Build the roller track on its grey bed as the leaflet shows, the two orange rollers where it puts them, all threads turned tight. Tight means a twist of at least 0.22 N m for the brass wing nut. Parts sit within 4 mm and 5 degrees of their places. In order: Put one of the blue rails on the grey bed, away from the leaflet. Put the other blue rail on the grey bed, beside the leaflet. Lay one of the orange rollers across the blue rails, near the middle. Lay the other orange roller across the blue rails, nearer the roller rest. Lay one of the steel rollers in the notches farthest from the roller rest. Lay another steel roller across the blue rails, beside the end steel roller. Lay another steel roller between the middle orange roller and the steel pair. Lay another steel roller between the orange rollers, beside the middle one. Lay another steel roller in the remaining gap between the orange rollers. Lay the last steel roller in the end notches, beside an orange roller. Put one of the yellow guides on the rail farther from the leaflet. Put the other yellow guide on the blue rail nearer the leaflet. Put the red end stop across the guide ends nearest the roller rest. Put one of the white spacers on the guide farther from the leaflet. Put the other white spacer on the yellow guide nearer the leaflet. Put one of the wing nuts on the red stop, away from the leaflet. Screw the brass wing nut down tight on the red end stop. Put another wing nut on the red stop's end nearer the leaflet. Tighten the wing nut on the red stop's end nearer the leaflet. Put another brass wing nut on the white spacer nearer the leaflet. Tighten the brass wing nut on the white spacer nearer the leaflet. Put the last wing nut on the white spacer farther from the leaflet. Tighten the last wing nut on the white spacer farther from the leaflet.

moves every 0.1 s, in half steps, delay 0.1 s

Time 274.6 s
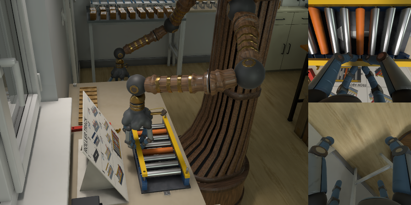C531 R447803794500600500535500406195t500390679i609500679m500609679r391500679e537683811 L488724531502600501582499443027t500524678i523501678m499477679r477499678e588631514

hold
L503500500500498500500
L501500502
L501502502
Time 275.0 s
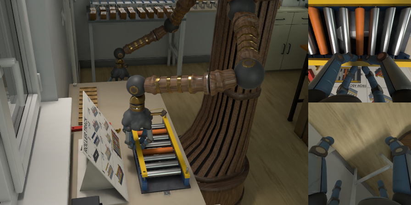C531 R447803794500600500535500406195t500390679i609500679m500609679r391500679e537683811 L489725531502600501583499444027t500524678i523501679m499477679r477499678e588631514

hold
L503502500
L503504500
L503506500
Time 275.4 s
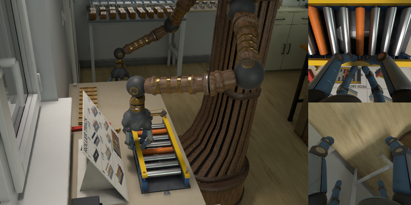C531 R447803794500600500535500406195t500390679i609500679m500609679r391500679e537683811 L489725531502600501582499443027t500524678i523501679m499477679r477499678e588631515

L500508500
L500508500
L503508500
L503508500
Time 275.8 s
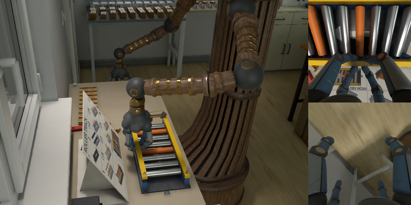C531 R447803794500600500535500406195t500390679i609500679m500609679r391500679e537683811 L489727531502600501582499443027t500524678i523501679m499478679r477499678e588632515

L501508502
L501508502
L503508500
L503508500
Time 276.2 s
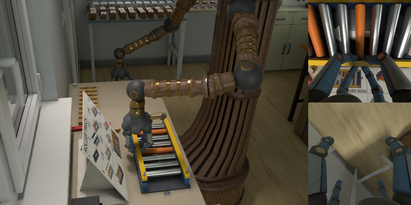C531 R447803794500600500535500406195t500390679i609500679m500609679r391500679e537683811 L489730531502600501583499444027t500524678i523501679m499477679r477499678e588634515

L502506499
L502506499
hold
hold
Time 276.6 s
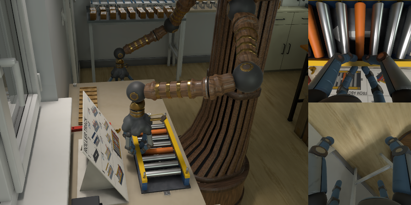C531 R447803794500600500535500406195t500390679i609500679m500609679r391500679e537683811 L489731531502600502583499444027t500524678i523501678m499478678r477499678e588635516

Lt500493496i490496495m504510495r507504496
L501500502t500498499i497498499m502503499r502502499
Lt500501500i501500500m500499500r499500500
L503498500t500501500i502499500m501498500r499500500
L502496499t500502500i502499500m501498500r498501500
L501492502t500502500i503499500m501497500r498501500
L497480512t500507500i508499500m502491500r493501500e490486497
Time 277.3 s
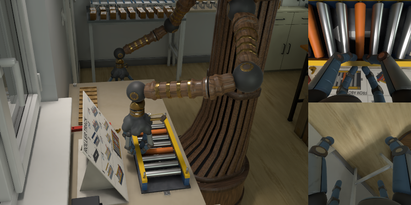C531 R447803794500600500535500406195t500390679i609500679m500609679r391500679e537683811 L488731531502600501583499444033t500527679i526502679m498475679r474499678e588635516

L490468526t500509500i510499500m502490500r491501501
L479460549t500506500i507499500r493501501
L471458570
L465458582e449488506
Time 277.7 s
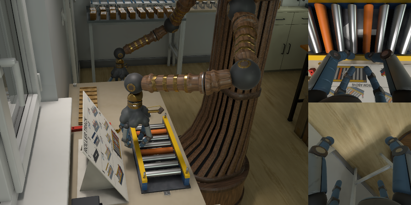C531 R447803794500600500535500406195t500390679i609500679m500609679r391500679e537683811 L485724538502600501583499444049t500535678i534501679m500466679r466500679e585632515

L463462586e437488510
L461468588e435494514
L460472589r499500500e433498518
L457478589501498502500e427498523
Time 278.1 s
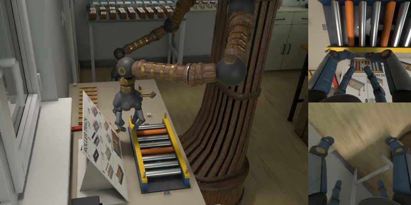C531 R447803794500600500535500406195t500390679i609500679m500609679r391500679e537683811 L476716557502600501583499444050t500535678i535500679m500465679r466500679e573630517

L456484590500496503500
L454490591
L453494589498496501500
L448502583e419510545
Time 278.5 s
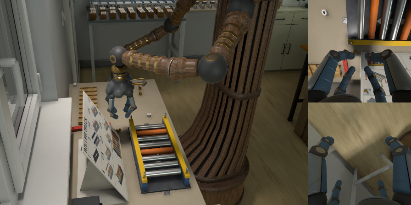C531 R447803795500600500535500406195t500390679i609500679m500609679r391500679e537683811 L464713579501600500584499446050t500535678i535500679m500465679r465500679e553631525

L439510575501496502500e419508549
L427520556501496502500
L418530535500496503500
L418538508
